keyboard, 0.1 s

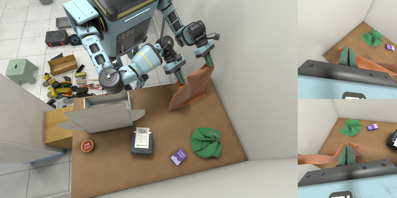R 204 635 411, 51 62 -59, -76 1 -65, 3. L 384 640 533, 54 63 -56, -72 1 -69, 4. Base. Camera 901, 4 90 43, 100 -4 0

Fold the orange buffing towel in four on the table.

R> a4 r22 s11 k2 q1 l2 x3 L> a9 r22 s1 k2 l2
